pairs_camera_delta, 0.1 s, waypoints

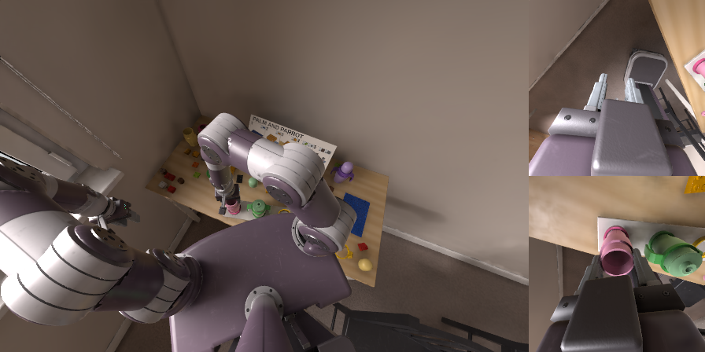R -147 110 857, 0 45 89, 99 -11 6, 55. L -487 161 695, 1 47 89, 95 -29 15, 35. Base. Camera 936, 0 -46 -89

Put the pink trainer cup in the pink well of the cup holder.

R: position x=+0 y=+1 z=+3 rotation rx=-0.2 ry=+0.1 rz=-0.5 grip=-10 | L: position x=+0 y=+0 z=+0 rotation rx=+0.0 ry=-0.1 rz=+0.0 | base forward=+0 left=+0 turn_left=+0.0
